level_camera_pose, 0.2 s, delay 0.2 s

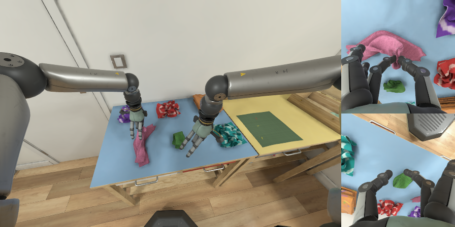R 144 489 317, 0 100 0, -79 0 -61, 24, tips 0 -22 145, 23 102 129, 0 20 147, -23 102 129. L -179 535 446, 0 100 -1, 14 1 99, 0, tips 0 8 146, 23 -78 145, 0 -8 149, -23 -77 145. Base. Camera 1413, 0 69 73, 100 0 0
R536622329500600500421500439024t500500500i500500500m500500500r500500500 L455634362500600499514501599000t500500500i500500500m500500500r500500500 B500500500

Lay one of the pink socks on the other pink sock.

Rr500500499 L459639367500600499529500596000t500468478m500549460
